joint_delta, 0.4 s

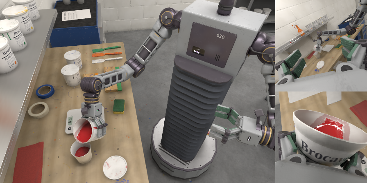R joints 27 20 -6 92 -140 83 2, 710 -265 140, 50 34 -79, 21 -94 -27, 104. L joints 8 30 10 120 -68 79 -63, 486 181 364, 16 -98 -7, -97 -14 -22, 112. Torso joints 457. Camera 976 205 933, -56 -42 -72, -59 80 0

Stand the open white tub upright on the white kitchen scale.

R433505511561483415480495 L499500501501500500500500
